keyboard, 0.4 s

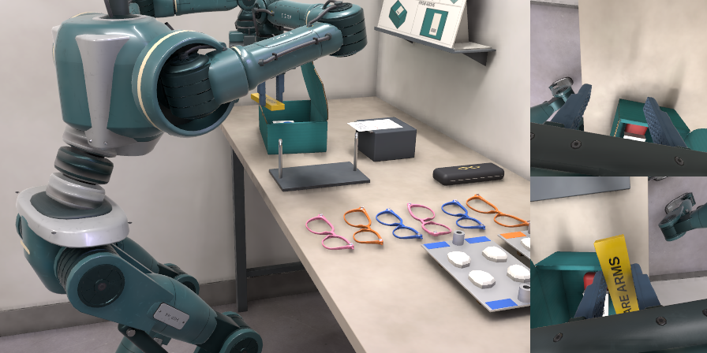R 10 338 1388, 0 100 -2, -94 0 -35, 33. L -50 337 1707, 0 100 0, 100 0 9, 69. Base. Camera 484, 0 36 93, 100 1 0

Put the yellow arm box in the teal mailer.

R> d21 f16 w106 e13 x6
